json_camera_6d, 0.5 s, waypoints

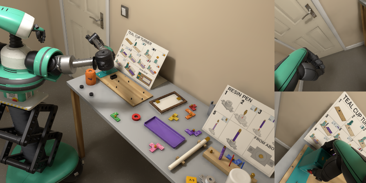R -224 -230 1827, -3 82 57, 73 -37 57, 47, tips 16 18 124, 21 80 126, 5 80 125, -12 80 122, -28 83 110. L -707 -371 1867, -6 78 62, -50 51 -70, 0, tips 14 -45 123, 21 -54 126, 4 -53 125, -13 -51 122, -27 -53 109. Base. Camera 1068, 6 -79 -61
{"right": {"position": [-0.224, -0.230, 1.827], "rotation": [-0.680, -0.437, 0.588, 0.732, -0.368, 0.573], "gripper": 0.047, "thumb": [0.016, 0.018, 0.124], "index": [0.021, 0.080, 0.126], "middle": [0.005, 0.080, 0.125], "ring": [-0.012, 0.080, 0.122], "little": [-0.028, 0.083, 0.110]}, "left": {"position": [-0.707, -0.371, 1.867], "rotation": [0.864, 0.352, -0.361, -0.500, 0.512, -0.699], "gripper": 0.000, "thumb": [0.014, -0.045, 0.123], "index": [0.021, -0.054, 0.126], "middle": [0.004, -0.053, 0.125], "ring": [-0.013, -0.051, 0.122], "little": [-0.027, -0.053, 0.109]}, "base": [0.000, 0.000, 0.000]}

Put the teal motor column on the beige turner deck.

{"right": {"position": [-0.225, -0.222, 1.833], "rotation": [-0.681, -0.430, 0.593, 0.732, -0.375, 0.568], "gripper": 0.033, "thumb": [0.019, 0.063, 0.106], "index": [0.021, 0.054, 0.120], "middle": [0.004, 0.065, 0.122], "ring": [-0.012, 0.073, 0.121], "little": [-0.028, 0.083, 0.110]}, "left": {"position": [-0.706, -0.371, 1.866], "rotation": [0.865, 0.351, -0.358, -0.498, 0.512, -0.701], "gripper": 0.000, "thumb": [0.015, -0.047, 0.123], "index": [0.021, -0.052, 0.125], "middle": [0.004, -0.052, 0.124], "ring": [-0.013, -0.051, 0.122], "little": [-0.027, -0.053, 0.109]}, "base": [0.000, 0.000, 0.001]}
